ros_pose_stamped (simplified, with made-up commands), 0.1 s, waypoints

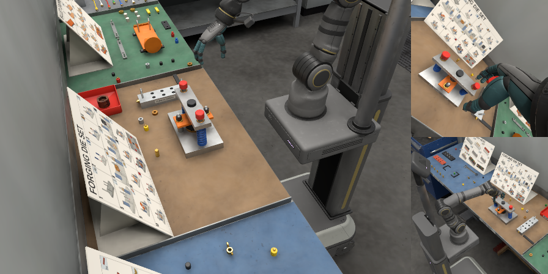R 387 -71 251, -1 -1 -100, 100 2 -1, 61, tips 13 2 105, 20 76 105, 6 76 105. Base. Camera 692 847 825, -20 -70 -69, -94 33 -5
pose: {position: {x: 0.3873, y: -0.0715, z: 0.2513}, orientation: {x: 0.699, y: 0.715, z: -0.006, w: 0.000}}
gripper: {position: 0.0609}
thumb: {thumb_x: 0.0131, thumb_y: 0.0022, thumb_z: 0.1047}
index: {index_x: 0.0198, index_y: 0.0756, index_z: 0.1051}
middle: {middle_x: 0.0055, middle_y: 0.0756, middle_z: 0.1055}
base: {forward: 0.0000, left: 0.0000, turn_left: 0.000}

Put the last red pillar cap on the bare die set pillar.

finished: true
